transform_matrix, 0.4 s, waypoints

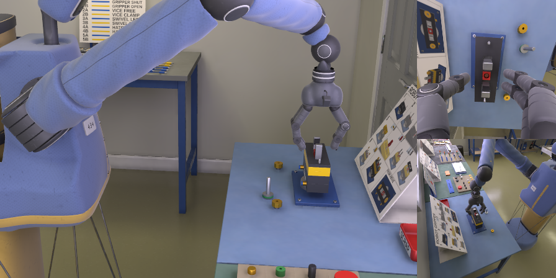R 794 -39 146, 0 0 -100, -100 8 0, 68, tips 0 -46 176, 15 45 178, -15 44 178. Base. Camera 500 -1492 680, -1 94 -34, 100 1 1
matrix: -0.080 -0.997 -0.001 0.794 -0.997 0.080 0.000 -0.039 0.000 0.001 -1.000 0.146; gripper: 0.068; thumb: 0.000 -0.046 0.176; index: 0.015 0.045 0.178; middle: -0.015 0.044 0.178
base: 0.000 0.000 0.000

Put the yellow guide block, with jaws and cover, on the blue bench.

matrix: -0.089 -0.996 -0.002 0.795 -0.996 0.089 0.001 -0.040 -0.001 0.002 -1.000 0.105; gripper: 0.069; thumb: 0.000 -0.047 0.176; middle: -0.015 0.045 0.178
